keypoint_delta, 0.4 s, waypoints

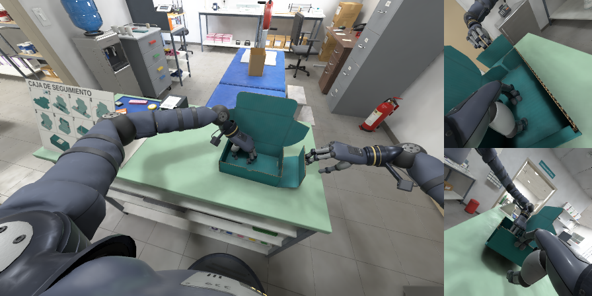R 335 450 314, -48 86 16, -82 -51 27, 54, tips 15 12 124, 24 81 125, 6 82 125, -10 40 66, -22 39 59. L 86 520 399, 0 100 1, -95 0 30, 37, tips 15 -22 124, 24 -74 124, 6 -73 125, -10 -41 64, -22 -39 58. Base. Head 16 49. Camera 537, 0 75 66, 100 0 0

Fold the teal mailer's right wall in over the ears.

R457504518475493507478473506t500500500i500500500m500500500r500500500l500500500 L498519501489498502497502499t500502501i500499501m500499500r500500500l500500500 B500500500
